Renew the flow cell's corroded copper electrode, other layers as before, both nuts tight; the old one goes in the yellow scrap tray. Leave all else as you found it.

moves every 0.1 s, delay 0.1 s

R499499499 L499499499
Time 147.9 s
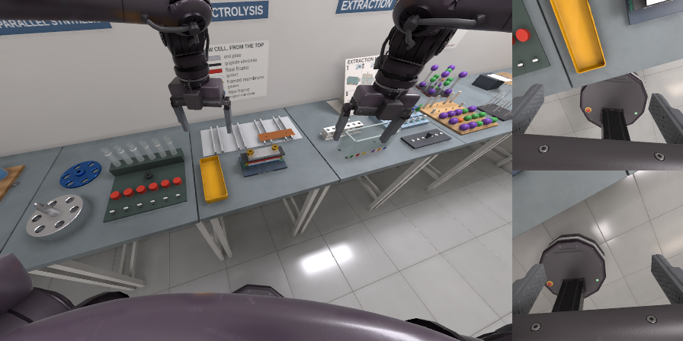C551 R569576337500600500600500493110e599504267 L468576347500600500600500493110e423499284 E504550

R499497498 L499497499
R500492498e498493503 L500492498e502493502
R500484499e498485503 L500485498e502485503
R499478499e497480503 L500478499e503480502
R499474498e496478502 L499474498e504479501
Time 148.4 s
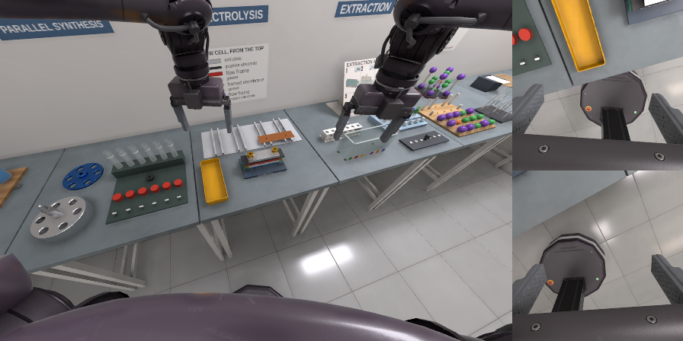C551 R569576337500600500600500493110e599505267 L468575347500600500600500493110e424500284 E504550

R500474498e496478502 L499474498e504479501
R500478499e497480503 L500478499e503481502
R499481499e498481504 L500481499e503482503
R499481499e498481504 L499482499e502482503
R499480499e498481503 L499481499e502481503
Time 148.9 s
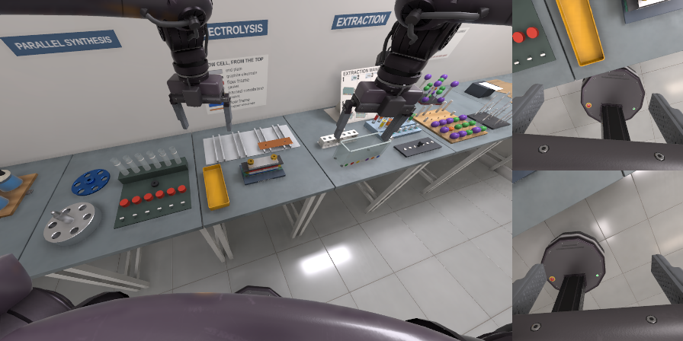C551 R569574337500600500600500493110e598505267 L468574347500600500600500493110e424500284 E504550

R500479499e498480503 L499479498e503481502
R500479498e498480503 L500479498e503481502
R499481498e498481503 L500481498e502481503
R499487498e500484504 L499487499e501484504
R500494499e500492504 L499494499e501492504
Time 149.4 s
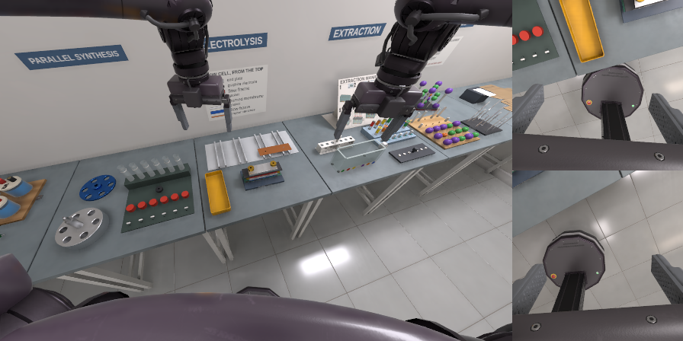C551 R569575337500600500600500493110e598505267 L468575347500600500600500493110e424500284 E504550

hold
hold
R499499498
hold
hold
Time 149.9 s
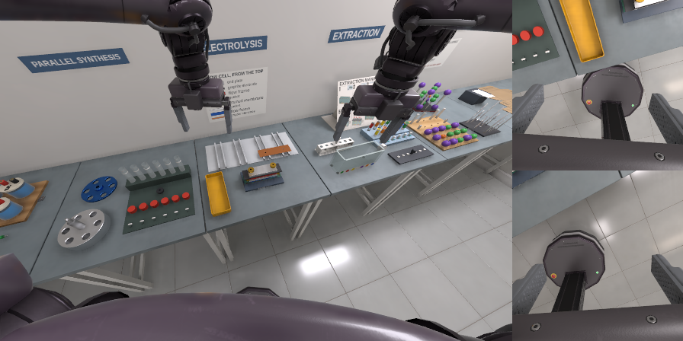C551 R569576336500600500600500493110e599504267 L468576347500600500600500493110e423499284 E504550

B503498503
B509494508
B517488514
B524483520
B531480525
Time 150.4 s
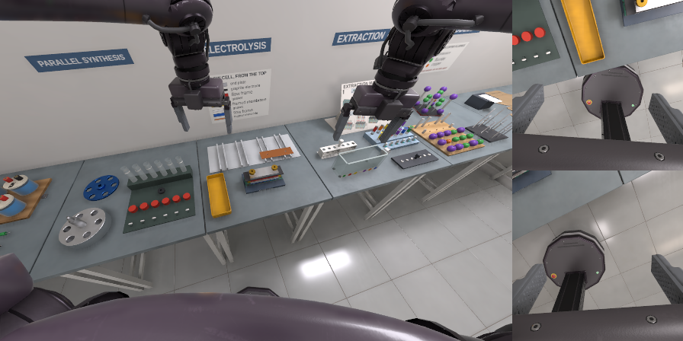C550 R569576337500600500600500493110e599504267 L468576348500600500600500493110e424499286 E504550

B536477529
B540474532
B543472536
B545471538
B546471538
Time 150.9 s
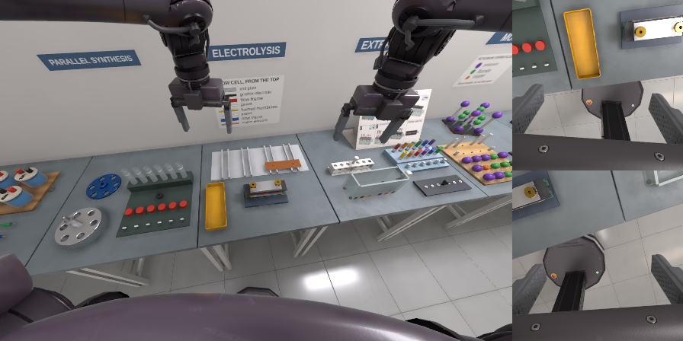C551 R569576337500600500600500493110e597504264 L468576347500600500600500493110e423499283 E504550

B546471537
B544472536
B542473534
B538476531
B533479527
